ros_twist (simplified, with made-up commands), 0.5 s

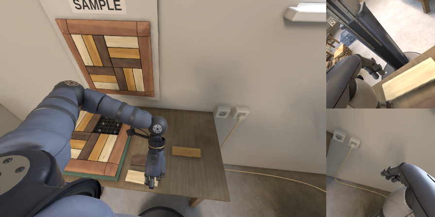R 381 -361 385, 0 0 -100, 100 0 0, 96, tips 15 -12 123, 21 106 124, 4 106 125, -13 107 122, -28 104 102. L 266 147 63, -2 0 -100, 95 31 -2, 53, tips 15 -13 125, 24 -80 126, 6 -80 125, -10 -41 66, -21 -39 60. Base. Head 24 47. Camera 123 32 655, 62 28 -73, 41 -91 0

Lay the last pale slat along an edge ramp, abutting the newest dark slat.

right_twist: {linear: {x: 0.000, y: 0.000, z: 0.000}, angular: {x: 0.00, y: 0.00, z: 0.00}}
right_gripper: {position: 0.096}
right_thumb: {thumb_x: 0.000, thumb_y: 0.000, thumb_z: 0.000}
right_index: {index_x: 0.000, index_y: 0.000, index_z: 0.000}
right_middle: {middle_x: 0.000, middle_y: 0.000, middle_z: 0.000}
right_ring: {ring_x: 0.000, ring_y: 0.000, ring_z: 0.000}
right_little: {little_x: 0.000, little_y: 0.000, little_z: 0.000}
left_twist: {linear: {x: -0.009, y: -0.011, z: -0.026}, angular: {x: 0.00, y: 0.00, z: -0.09}}
left_gripper: {position: 0.053}
left_thumb: {thumb_x: 0.000, thumb_y: 0.000, thumb_z: 0.000}
left_index: {index_x: 0.000, index_y: 0.000, index_z: 0.000}
left_middle: {middle_x: 0.000, middle_y: 0.000, middle_z: 0.000}
left_ring: {ring_x: 0.000, ring_y: 0.000, ring_z: 0.000}
left_little: {little_x: 0.000, little_y: 0.000, little_z: 0.000}
cmd_vel: {linear: {x: 0.000, y: 0.000}, angular: {z: 0.000}}
head: {pan: 0.00, tilt: 0.00}
